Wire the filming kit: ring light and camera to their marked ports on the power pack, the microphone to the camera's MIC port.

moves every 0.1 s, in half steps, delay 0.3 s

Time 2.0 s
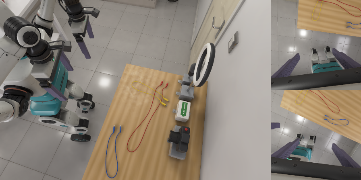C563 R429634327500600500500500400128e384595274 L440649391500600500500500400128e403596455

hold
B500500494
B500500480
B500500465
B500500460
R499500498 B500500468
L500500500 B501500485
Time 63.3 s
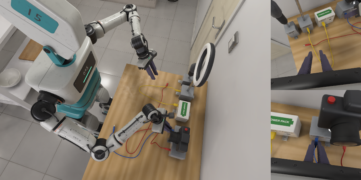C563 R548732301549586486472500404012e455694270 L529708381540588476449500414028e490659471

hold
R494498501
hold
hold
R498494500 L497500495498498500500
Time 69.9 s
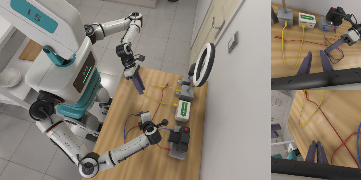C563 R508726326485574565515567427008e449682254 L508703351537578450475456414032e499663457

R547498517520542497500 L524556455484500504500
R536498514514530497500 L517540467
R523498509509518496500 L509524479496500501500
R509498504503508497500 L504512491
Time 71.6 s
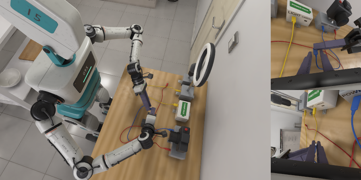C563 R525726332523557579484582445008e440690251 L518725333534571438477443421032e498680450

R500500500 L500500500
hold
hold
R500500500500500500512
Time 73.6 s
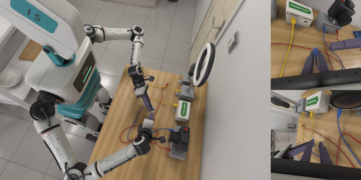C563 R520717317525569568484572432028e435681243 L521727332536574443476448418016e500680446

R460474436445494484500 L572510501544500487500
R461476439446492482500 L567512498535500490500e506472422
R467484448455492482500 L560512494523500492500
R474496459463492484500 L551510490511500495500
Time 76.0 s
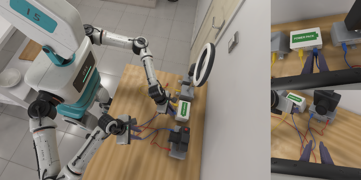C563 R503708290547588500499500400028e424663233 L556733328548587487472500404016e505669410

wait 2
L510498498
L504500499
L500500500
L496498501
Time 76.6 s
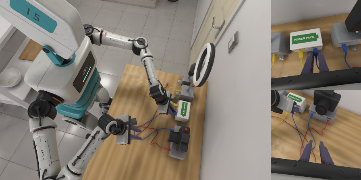C563 R503708290547588500499500400028e424663233 L557733328548587487472501404016e505669409

L494498501
hold
hold
L494498501500500500511
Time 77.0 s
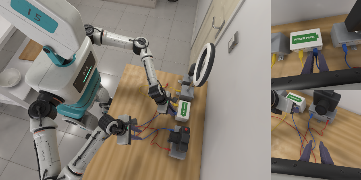C563 R503708289547588500499500400028e424663233 L557733328549586486472500404016e505669410

hold
hold
hold
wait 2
L500496500
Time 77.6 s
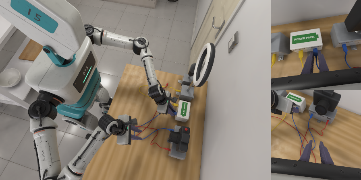C563 R503708289547588500499500400028e424663233 L556733328549586486472500404025e505669410

L496484501
L491470506500496500500e504476507
L487458513500492500500e505470511
L486456528500482500500
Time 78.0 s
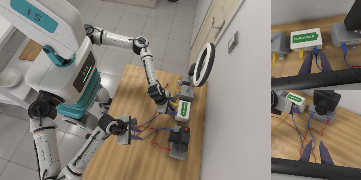C563 R503708290547588500499500400028e424663233 L556732328549586486472500404027e505669411

L490466544500468502500
L494480559500458502500
L496492569500448502500
L499500574500442500500
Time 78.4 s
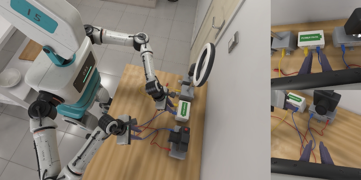C563 R503708290547588500499500400028e424663233 L553723333551586491482500402027e506664413

L500504576502440500500
L498502577502440501500e500498500
L498500577500442502500
L500500576500442500500
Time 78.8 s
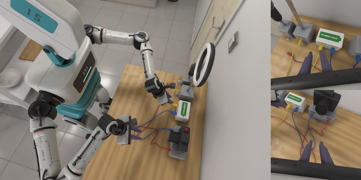C563 R503708290547588500499500400028e424663233 L552721348550586511522499403027e507663415

L498504577500440502500
L499506574500442502500e502490508
L500508570500448500500e503474514
L499516558500456500500e501482514
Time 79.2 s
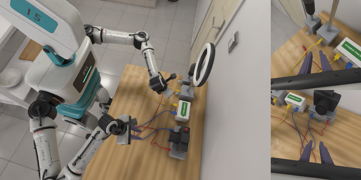C563 R503708290547588500499500400028e424663233 L552722365539586531563500422027e507664416

L499530539500468500500e499504506
L499536523500482500500e499516504
L498532511e500516500
L499520502e501510496
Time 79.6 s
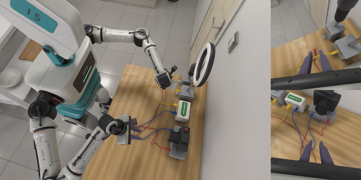C563 R503708290547588500499500400028e424663233 L552725379525587543587500450027e507661419

L500508500500500500500
hold
hold
L502510501
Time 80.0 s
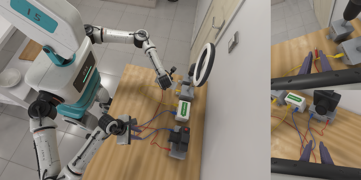C563 R503708290547588500499500400028e424663233 L552731381522587545589500455027e507664419

L503520503
L504530507
L504534509
L504528507
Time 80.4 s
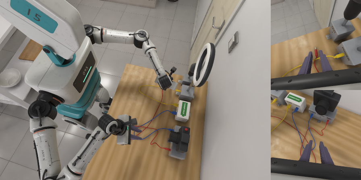C563 R503708290547588500499500400028e424663233 L552732381522587545589500455027e507665419

L503518503500502500500
hold
hold
hold
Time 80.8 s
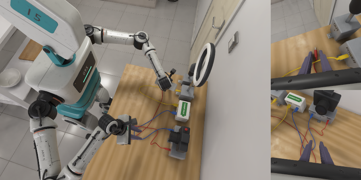C563 R503708290547588500499500400028e424663233 L553738383522587544589500455027e506668420

L500500500500500500473
hold
hold
hold
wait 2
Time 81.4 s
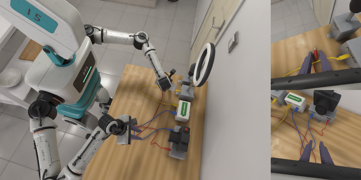C563 R503708290547588500499500400028e424663233 L553739383523587544589500454023e506668420

L500498502
L503494505
L508490517
L516490533
L522480540
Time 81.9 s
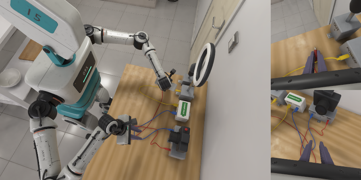C563 R503708290547588500499500400028e424663233 L553738383523587544589500454011e506668420

L519466537
L512458526
L508462515e502474510
L503472505
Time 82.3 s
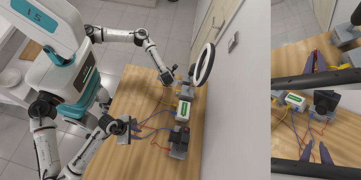C563 R503708290547588500499500400028e424663233 L557735390523587544589500454011e506667425

L500488502
hold
hold
hold
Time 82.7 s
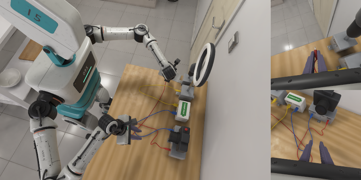C563 R503708289547588500499500400028e424663233 L558728393523587544589500454011e507662428

L500498500500506500500
L500498502500516500500
L503496503500528500500
L503494503500538500500
L503492503500548500500
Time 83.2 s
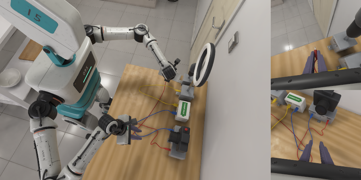C563 R503708290547588500499500400028e424663233 L558728393523587544588500453011e507662429

L503492505500554500500
L503492505500556502500e483484566
L505492505500556502500
L505492503500556500500
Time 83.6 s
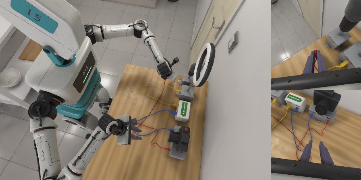C563 R503708290547588500499500400028e424663233 L559726393535586536571500430011e505661438

L503490505498556500500
L503490505498556500500
L505492505500556500500
L507496502500554500500e473492550
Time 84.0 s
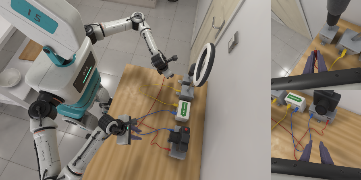C563 R503708290547588500499500400028e424663233 L559725394547587518535500406011e501658452

L509498502500548500500
L516508500500538500500
L526520496500526500500
L533528492500514500500
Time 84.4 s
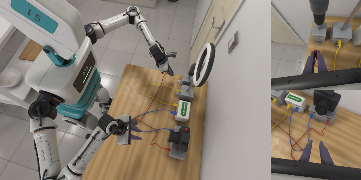C563 R503708290547588500499500400028e424663233 L561723395550587497494500400011e494658465

L533530490
L525524492
L516514496
L508506498500500500500
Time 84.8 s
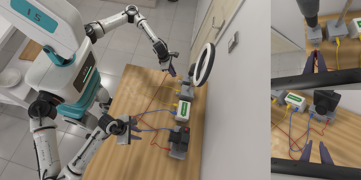C563 R503708290547588500499500400028e424663233 L566726395548587486473500404011e493659467

hold
hold
hold
hold
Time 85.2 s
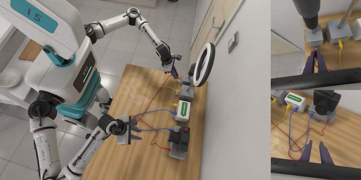C563 R503708290547588500499500400028e424663233 L570730393548587486472500404011e495661464

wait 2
L507500494
L512500491
L512500491
L509500496
L510500498
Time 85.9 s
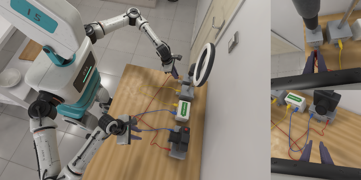C563 R503708290547588500499500400028e424663233 L570730393548587486472500404011e495661463

L510500498
L510498498
L512498497
L514500497
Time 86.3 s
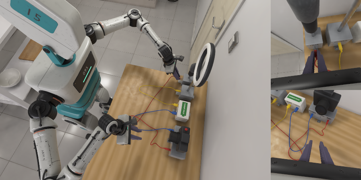C563 R503708290547588500499500400028e424663233 L573730392548587486472500404011e496661461

L518500496
L518500496
L519498495
L521500495
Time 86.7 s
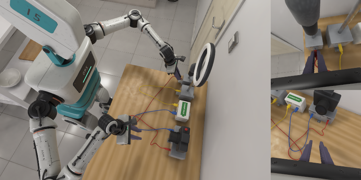C563 R503708290547588500499500400028e424663233 L574730391547587486472500404011e497661459

L525498494
hold
L518498496
hold
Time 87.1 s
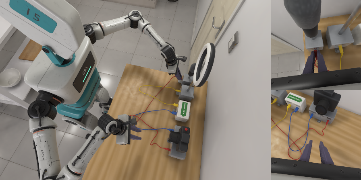C563 R503708290547588500499500400028e424663233 L576730391546588487472500404011e498661458

hold
L512498497
L504498499
L500498500
L496498501
hold
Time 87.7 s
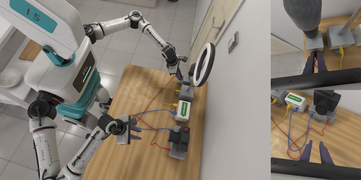C563 R503708290547588500499500400028e424663233 L576730391546588487472500404011e498661457

hold
L496498501500500500513
hold
hold
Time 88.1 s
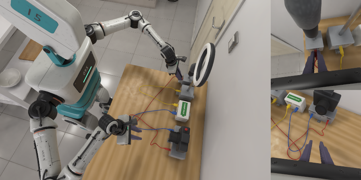C563 R503708289547588500499500400028e424663233 L576730391548587486472500404011e498662459

hold
hold
hold
L498500500
L496488501e502488500
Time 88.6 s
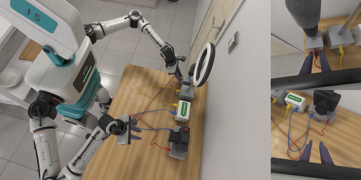C563 R503708290547588500499500400028e424663233 L576730391548587486472500404024e498661459

L492474502500500500536
L481454505
L467434510
L456426513
L448430515
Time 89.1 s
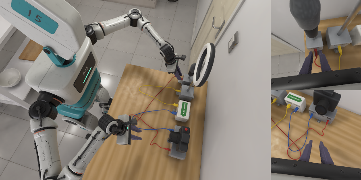C563 R503708289547588500499500400028e424664233 L574726391548587486472500404024e497659460

L456446513
L469466509
L484486504
hold
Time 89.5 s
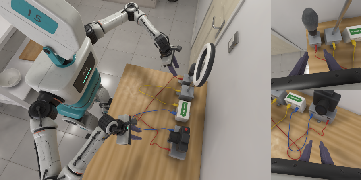C563 R503708290547588500499500400028e424664233 L564711394548586486472500404060e493654467

hold
hold
L500500500
hold
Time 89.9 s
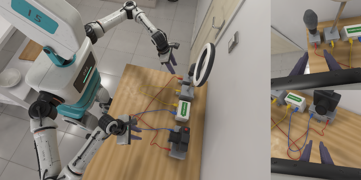C563 R503708290547588500499500400028e424664233 L561708395548587486472500404060e491653469

hold
hold
hold
hold
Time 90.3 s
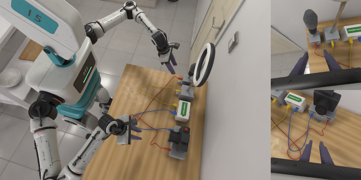C563 R503708290547588500499500400028e424664233 L561708395548587486472500404060e491653469

hold
hold
hold
hold
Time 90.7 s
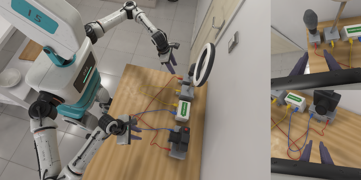C563 R503708290547588500499500400028e424664233 L561708395548587486472500404060e491653469

done
